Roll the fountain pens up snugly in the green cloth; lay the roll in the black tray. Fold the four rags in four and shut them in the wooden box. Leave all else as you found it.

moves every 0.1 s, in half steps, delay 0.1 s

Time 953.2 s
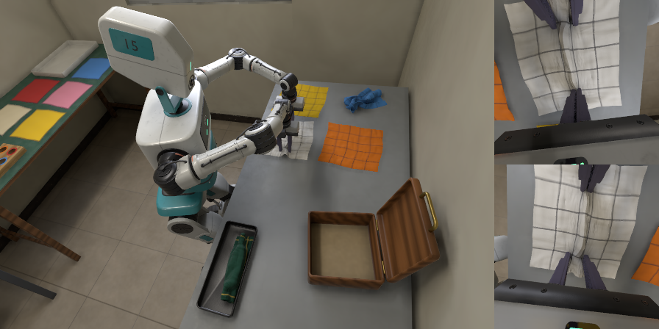C551 R509766477500600500597500475026e490671409 L518766515500600500403500525002e462694564

hold
R500502500500500500495
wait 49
R500502500500500500494
hold
hold
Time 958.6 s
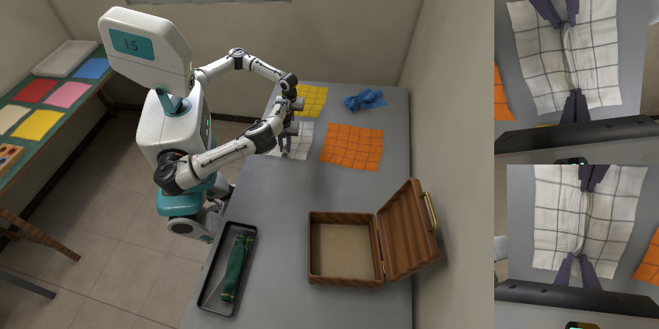C551 R509766477500600500597500475021e490671409 L518766515500600500403500525002e462694564

hold
hold
hold
R502502500500500500495
hold
hold
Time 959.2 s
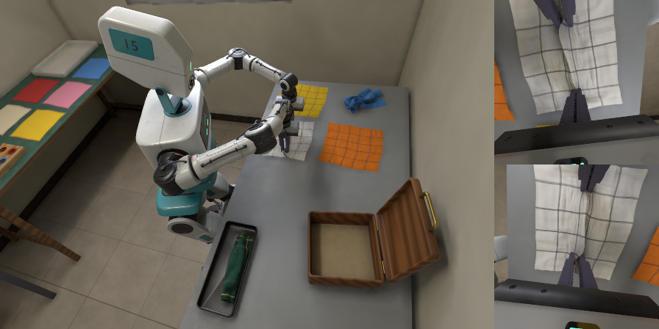C551 R509766477500600500597500475012e490671409 L518766515500600500403500525002e462694564

R500502500500500500496
R500502500500500500496
R500504500500500500495
R500504500500500500495
R500502500500500500495
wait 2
